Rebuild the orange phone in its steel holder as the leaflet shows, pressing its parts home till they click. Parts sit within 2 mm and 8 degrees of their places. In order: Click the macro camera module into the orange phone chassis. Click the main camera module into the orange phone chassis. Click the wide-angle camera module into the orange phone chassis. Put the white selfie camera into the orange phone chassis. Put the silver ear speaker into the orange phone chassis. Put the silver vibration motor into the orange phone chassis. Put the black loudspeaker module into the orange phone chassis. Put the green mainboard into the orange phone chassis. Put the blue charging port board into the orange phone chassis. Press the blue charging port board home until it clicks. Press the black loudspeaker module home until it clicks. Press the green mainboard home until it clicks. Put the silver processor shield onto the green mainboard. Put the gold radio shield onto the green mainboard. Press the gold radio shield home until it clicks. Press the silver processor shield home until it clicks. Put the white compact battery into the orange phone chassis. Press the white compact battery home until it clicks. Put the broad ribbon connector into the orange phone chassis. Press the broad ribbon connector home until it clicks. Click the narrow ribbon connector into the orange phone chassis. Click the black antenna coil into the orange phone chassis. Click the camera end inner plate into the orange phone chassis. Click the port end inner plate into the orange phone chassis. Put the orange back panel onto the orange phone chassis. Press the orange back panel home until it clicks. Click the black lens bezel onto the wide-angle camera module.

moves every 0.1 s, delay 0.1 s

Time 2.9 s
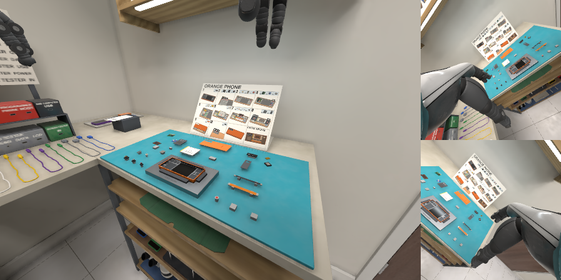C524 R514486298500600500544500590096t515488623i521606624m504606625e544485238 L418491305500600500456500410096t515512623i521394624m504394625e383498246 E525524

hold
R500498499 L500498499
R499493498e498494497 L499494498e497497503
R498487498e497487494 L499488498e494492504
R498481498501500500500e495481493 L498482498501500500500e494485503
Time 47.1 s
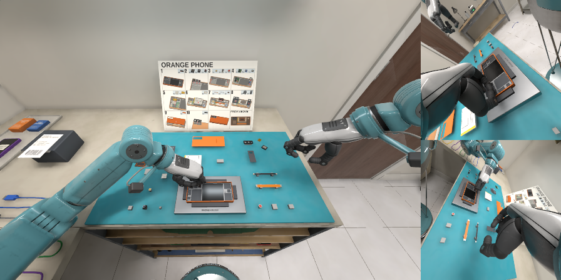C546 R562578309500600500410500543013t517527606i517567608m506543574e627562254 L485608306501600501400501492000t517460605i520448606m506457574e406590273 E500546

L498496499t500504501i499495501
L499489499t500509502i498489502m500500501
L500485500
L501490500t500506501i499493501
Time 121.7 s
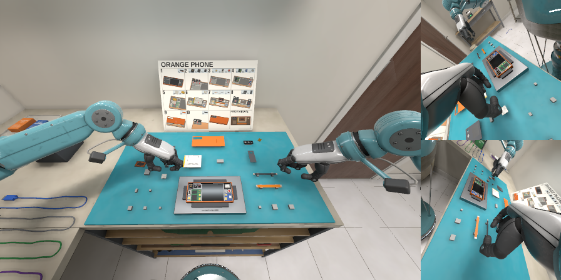C546 R561591305500600500409500541013t518527606i518567608m506543574e629565246 L465598313500600494400500498013t517474606i518435607m506457573e384556277 E500546

L493512505
L495513503
L496513502499500500500
L497512502
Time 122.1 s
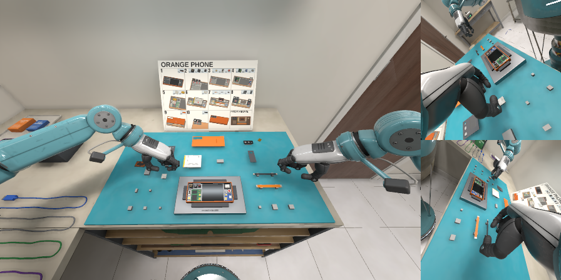C546 R561591305500600500409500541013t518527606i518567608m506543574e629565246 L462603316500600492400500499013t517473606i517433607m506457574e384558276 E500546

L498511502
L498509502
L498508502
L499505501
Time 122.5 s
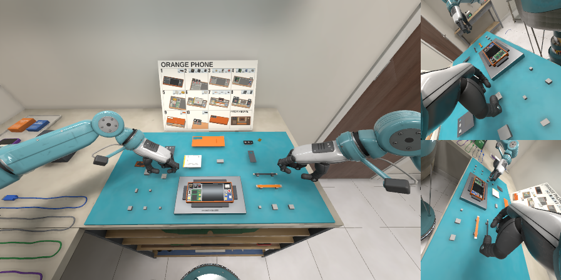C546 R561591305500600500409500541013t518527606i518567608m506543574e629565246 L460608317500600492400500499013t517473606i517433607m506457574e384560275 E500546

L500502500
hold
hold
L500505499
L500509499499501500500
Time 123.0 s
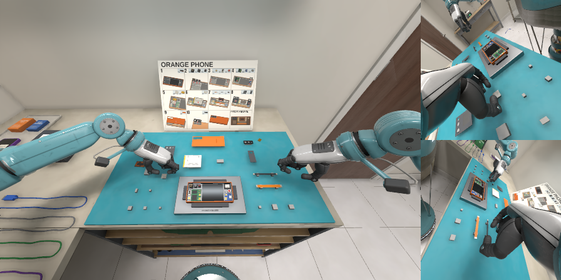C546 R561591305500600500409500541013t518527606i518567608m506543574e629565246 L460609317500600492400500499013t517473606i517433607m506457574e384560275 E500546

L500510499
L500508500
L500505500
hold
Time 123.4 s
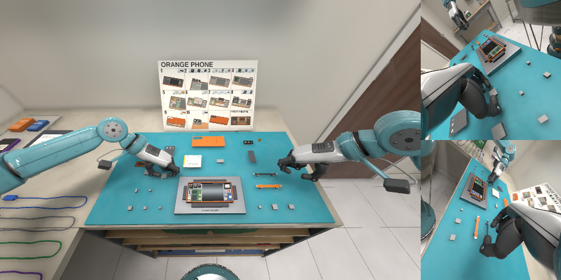C546 R561591305500600500409500541013t518527606i518567608m506543574e629565246 L460613316500600491400500500013t517473606i517433607m506457574e385562275 E500546

hold
Lt500498500i500502500
Lt501495500i501504500
Li501504500
Li500504500
Li500504500
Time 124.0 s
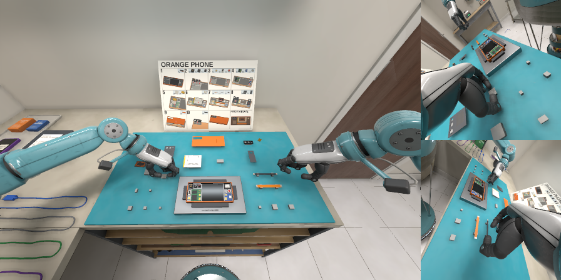C546 R561591305500600500409500541013t518527606i518567608m506543574e629565246 L460613316500600491400500500007t518469606i518436607m506457574e385562275 E500546

Lt500499500i500504500
Lt500498500i501505500
Lt500497500i501505500
Lt500500499i500501499
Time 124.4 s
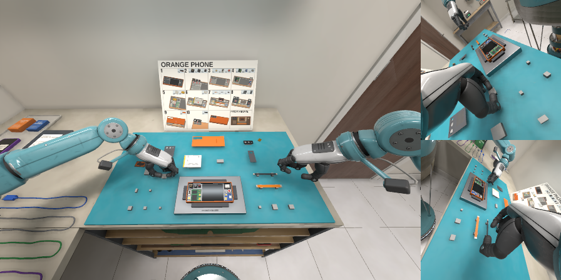C546 R561591305500600500409500541013t518527606i518567608m506543574e629565246 L460613316500600491400500500004t518468607i518440608m506457574e385562275 E500546

Lt500499498i500502498m500500497
hold
Lt500496499i500503499m500500497
Lm500500497
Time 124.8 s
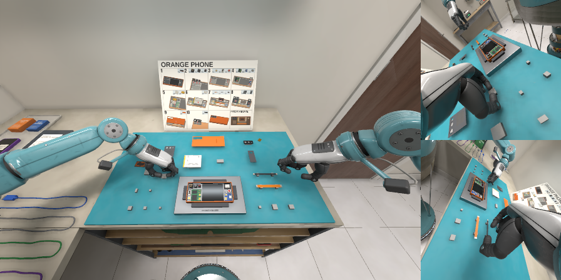C546 R561591305500600500409500541013t518527606i518567608m506543574e629565246 L460613316500600491400500500004t518468606i518440607m506457571e385562275 E500546

Lt500497499m500500497
Lm500500497
Lm500500497
L500496500
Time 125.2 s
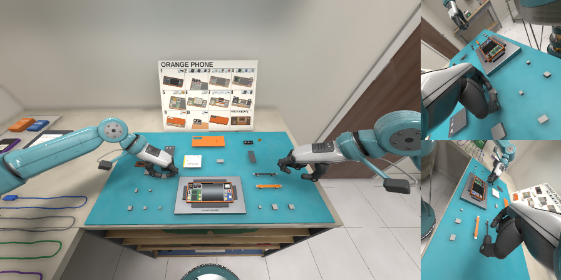C546 R561591305500600500409500541013t518527606i518567608m506543574e629565246 L460613316500600491400500500004t518468606i518440608m506456568e385562275 E500546

L500489500
L501477500e498488503
L504469497
L518474487500501501500
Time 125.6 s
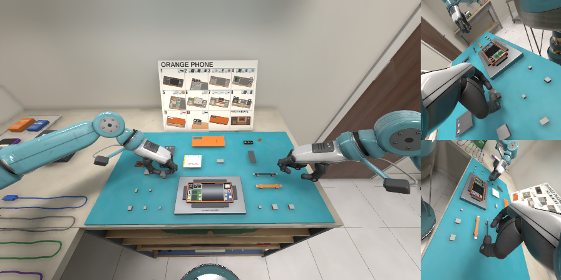C546 R561591305500600500409500541013t518527606i518567608m506543574e629565246 L461606316500600491400500500004t518467606i518440608m507456567e384559276 E500546

L533484476500502500500
L541493471500502500500
L542499470
L541504470500501500500
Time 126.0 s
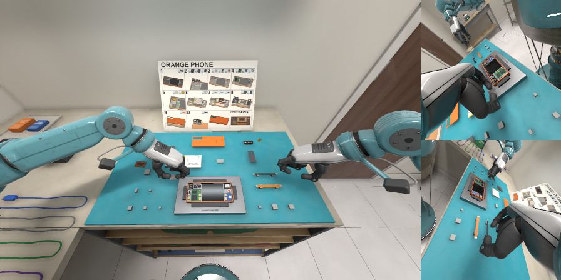C546 R561592305500600500409500541013t518527606i518567608m506543574e629565246 L474600306499600491400499502004t518467606i518440608m507456567e387558280 E500546

L537508473e519507514
L526514481499501499500
L514517490
L505513496
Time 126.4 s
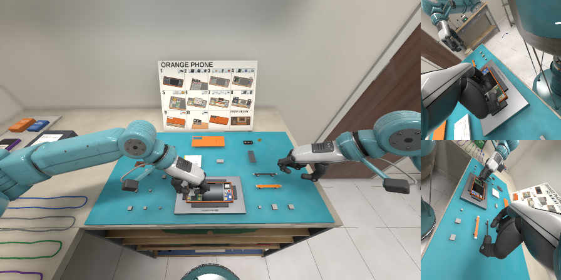C546 R561592305500600500409500541013t518527606i518567608m506543574e629565246 L487604297499600491400500504004t518467606i518440608m507456567e395561285 E500546

hold
hold
hold
L500503500501502500500
L500506500501503500500
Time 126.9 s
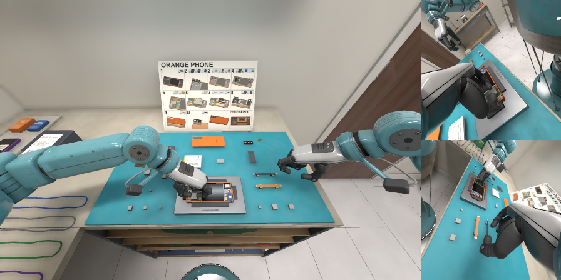C546 R561592305500600500409500541013t518527606i518567608m506543574e629565246 L488607296500600491400500504004t518467606i518440608m507456567e396563285 E500546

L500504500500502500500
L500501501
hold
hold
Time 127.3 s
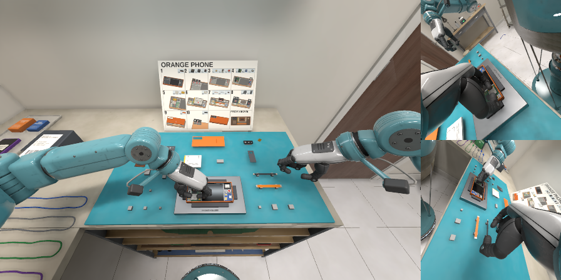C546 R561592305500600500409500541013t518527606i518567608m506543574e629565246 L488608296499600491400500506004t518467606i518440608m507456567e396564285 E500546

hold
Lt499499500
Lm500500501
Li500502499
Lt500499500i500501500
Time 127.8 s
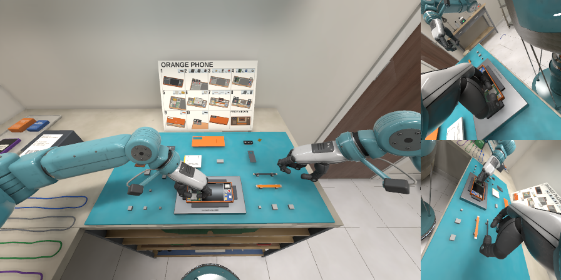C546 R561592305500600500409500541013t518527606i518567608m506543574e629565246 L488608296499600491400500506004t518468607i518440608m507456567e396564285 E500546

Lt501500499i500499500m500500499
Lt501501499i500498500m500500499
Lt501503500i500497500
Lt500504500i500495500m500500501
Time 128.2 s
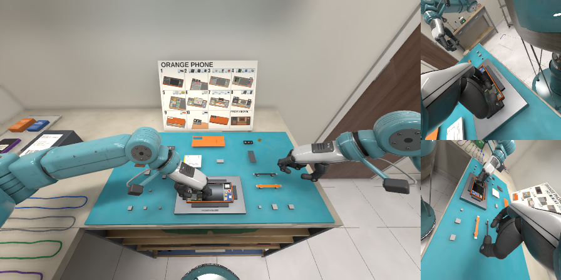C546 R561592305500600500409500541013t518527606i518567608m506543574e629565246 L488608296499600491400500506006t519469606i518439608m507456567e396564285 E500546

Lt499502500i499496500m500500504
Lm500500506
hold
Lm500500504
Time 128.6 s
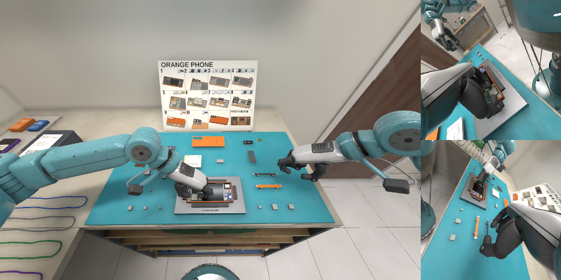C546 R561592305500600500409500541013t518527606i518567608m506543574e629565246 L488608296499600491400500506010t518471606i517435608m507457572e396564285 E500546

hold
hold
R499503512499502500500t500501500i500499499 L498488500501497500500t500502500i500498499
R497506526499504500500t500503499i500497498m500500499 L492476501501494500500
R496508538498505501500t500501500i500499500m500500501 L476476504502490500500i500499500
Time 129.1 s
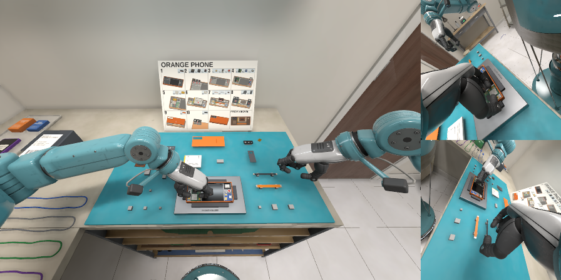C546 R561592307500600500409500542013t518527606i518567608m506543574e628566248 L488606296499600491400500505011t518471606i517434608m507457574e396563285 E500546

R495509545498506501500t500502499i500498499m500500499 L459482506502487500500
R494510549499506500500t500502500i500498500m500500497 L450487507502486500500
R494510550499506500500 L448489508502487500500
R495510550499506501500t500499501i500500501m500500502 L447491508502487501500
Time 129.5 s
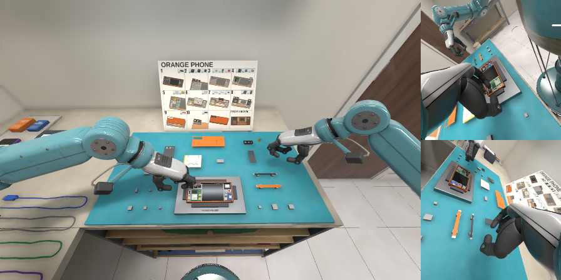C546 R559596327499600496413501550009t518529606i518564607m507543572e616574265 L471597299501600495401500485013t518473606i517433608m507457574e378555270 E500546

R495510549499507501500t500502500i500498500m500500501 L447491508502486501500
R495511549499507500500t500500501i500501501m500500502 L449491508502486501500
R495512549499507500500m500500501 L453492508502488501500
R495515544499506501500t500499500 L462494507501490501500
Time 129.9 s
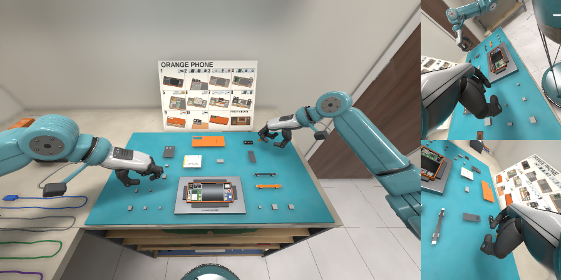C546 R557600345497600494418501557008t518530606i518563607m507543573e607575275 L451594302501600498405500468013t518473606i517433608m507457574e370548256 E500546

R496519537500505501500 L472496504501492501500
R498521525500504500500 L485497502
R500520514501503500500
R500513506501502500500 L499500500
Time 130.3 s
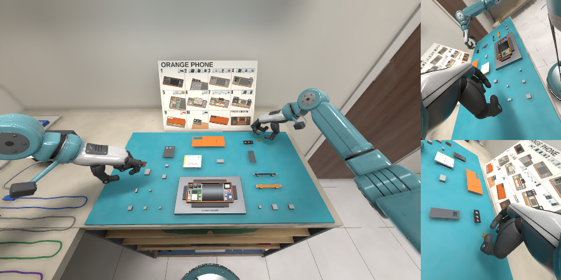C546 R555608360495600492422502563009t518530606i518564608m507543574e596574284 L439592304500600500409500458013t518473606i517433608m507457574e366543245 E500546

hold
hold
hold
R501505500
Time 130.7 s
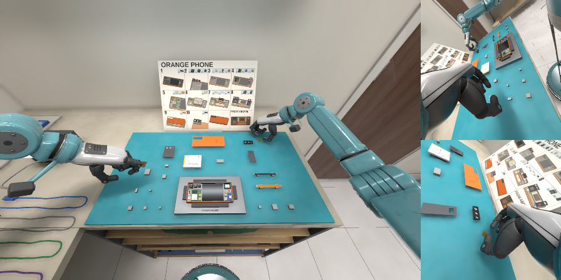C546 R555611362495600492423501564009t518530606i518564608m507543574e595575285 L439592304500600500409500458013t518473606i517433608m507457574e366543245 E500546

R501510500
R500512499
R500510499
R500505500
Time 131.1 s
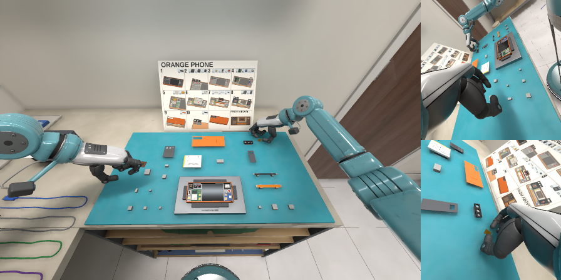C546 R555614362495600492423501564009t518530606i518564608m507543574e595576284 L439592304500600500409500458013t518473606i517433608m507457574e366543245 E500546

hold
R500502500500500500500
Rt500503500i500498500
Rt500505500i500496500
hold
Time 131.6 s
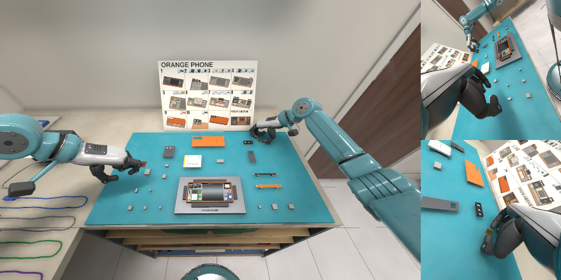C546 R555615362495600493423500564008t518530606i518564607m507543574e595576284 L439592304500600500409500458013t518473606i517433608m507457574e366543245 E500546

Ri500496500
Ri501496500
Rt500502500i501496500
Rt500502500i501496500
Rt500503500i500496500
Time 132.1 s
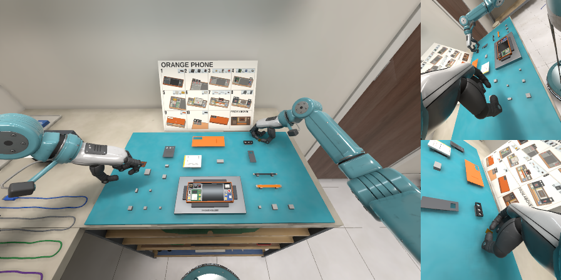C546 R555615362495600493423501564002t518534606i519559607m507543574e595576284 L439592304500600500409500458013t518473606i517433608m507457574e366543245 E500546

Rt500498500i499500500
Rt500501499i500498499m500500499
Rm500500497
hold
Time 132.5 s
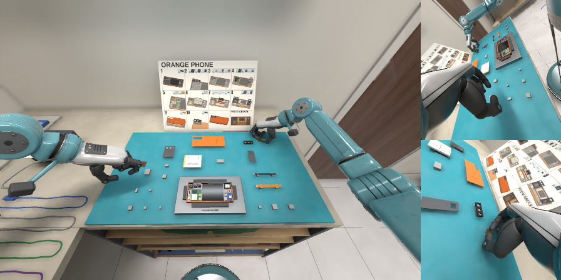C546 R555615362495600493423501564001t518534606i518558607m507543573e595576284 L439592304500600500409500458013t518473606i517433608m507457574e366543245 E500546

Rt500502499i500498499m500500497
Ri500497499m500500497
Rm500500497
R501501500
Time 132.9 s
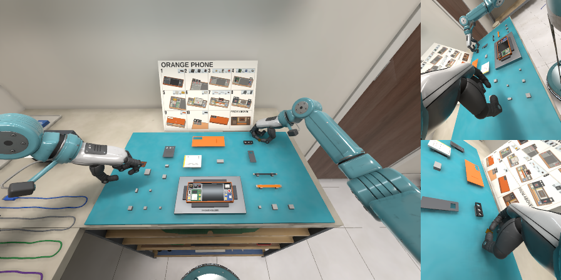C546 R555615362495600493423501564001t518534606i518557607m507543569e595576284 L439592304500600500409500458013t518473606i517433608m507457574e366543245 E500546

R501498500m500501498
R501492500
R500480500500503500500
R499470499500506500500
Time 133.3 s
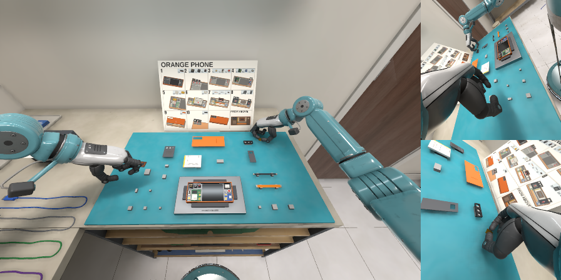C546 R555611362495600493424501565001t518534606i518557607m507544567e596575284 L439592304500600500409500458013t518473606i517433608m507457574e366543245 E500546

R495462494500509500500
R488460488500511500500
R476473477500512500500
R466489468500512500500
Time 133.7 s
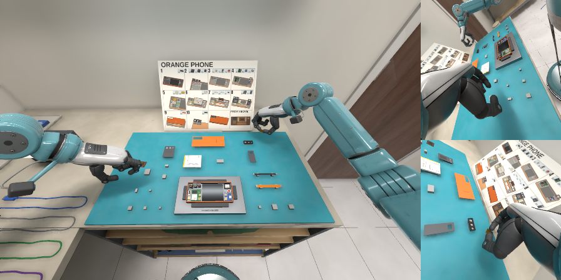C546 R552597358494600494433501574001t518534606i518557607m507544567e598573283 L439592304500600500409500458013t518473606i517433608m507457574e366543245 E500546

R461499464500512501500
R461500464499512501500
R461500463499512500500
R461500463500512500500
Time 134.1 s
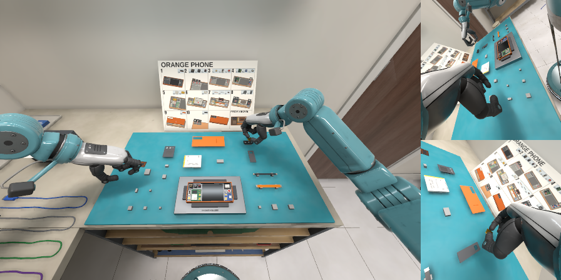C546 R535596343493600495447501585001t518534606i518557607m507544567e599578279 L439592304500600500409500458013t518473606i517433608m507457574e366543245 E500546

R461501463500513501500
R461500464499513501500
R461500464499512500500
R461500464499512500500
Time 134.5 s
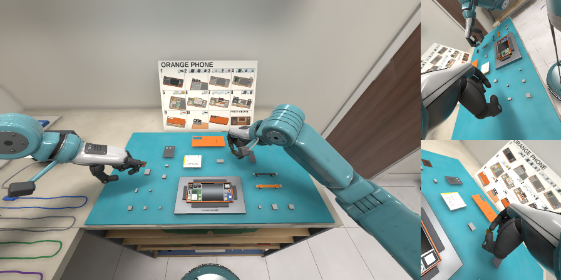C546 R519596328492600497464500593001t518534606i518557607m507544567e591584280 L439592304500600500409500458013t518473606i517433608m507457574e366543245 E500546

R461500464499512500500
R461500464500512500500e456507509
R460499463500512500500e459493516
R461501464500512500500e469467531
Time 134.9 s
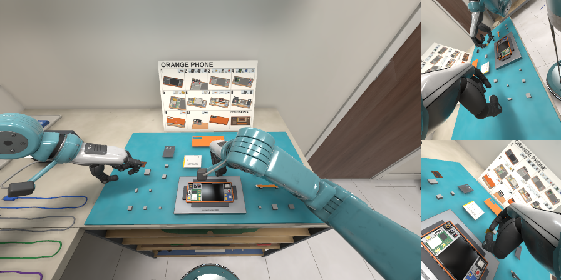C546 R502596312491600498481500598001t518534606i518557607m507544567e574588283 L439592304500600500409500458013t518473606i517433608m507457574e366543245 E500546

R468510471499511500500e478461530
R478520479499510500500e481473519
R486523486499508500500e487487508
R493521492499505500500e493493504
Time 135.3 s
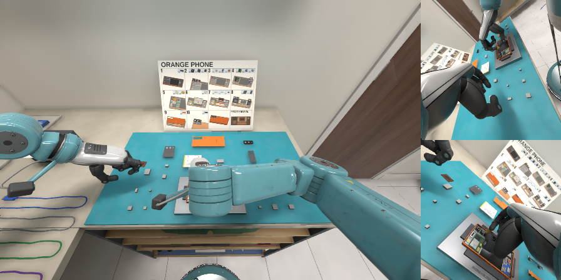C546 R490603301491600500498500600001t518534606i518557607m507544567e562576294 L439592304500600500409500458013t518473606i517433608m507457574e366543245 E500546

R497513497e499497501
hold
R500501500500500500500
hold
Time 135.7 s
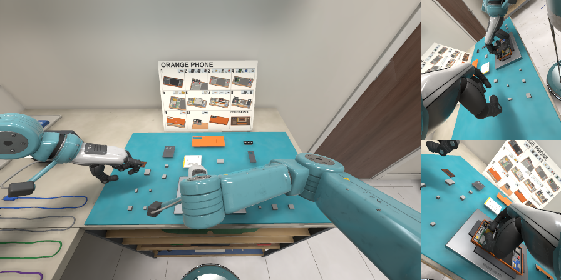C546 R489606300491600499500501600001t518534606i518557607m507544567e561575294 L439592304500600500409500458013t518473606i517433608m507457574e366543245 E500546

hold
R500502500e500498502
R499505501500501500500e500496503
Re500497502
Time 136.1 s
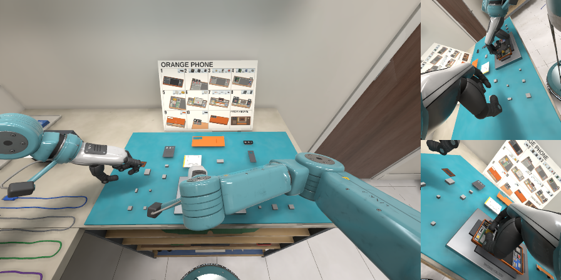C546 R489607300491600500500500600001t518534606i518557607m507544567e561575294 L439592304500600500409500458013t518473606i517433608m507457574e366543245 E500546

hold
hold
hold
Rt500501500
Ri500498499
